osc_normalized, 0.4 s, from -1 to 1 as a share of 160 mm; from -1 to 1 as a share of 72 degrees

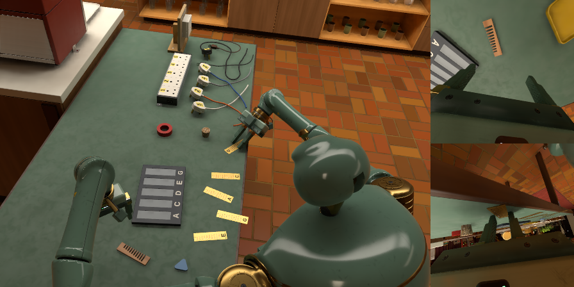R 674 -158 15, -11 77 -62, -99 -15 0, 26. L 510 396 118, 0 0 -100, 0 100 0, 110. Camera -59 484 963, 57 -42 -70, -54 -84 7

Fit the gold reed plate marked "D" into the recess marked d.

[0.001, -0.001, 0.043, 0.002, -0.001, -0.004, 0.60, 0.000, 0.000, 0.000, 0.000, 0.000, 0.000, -1.00]
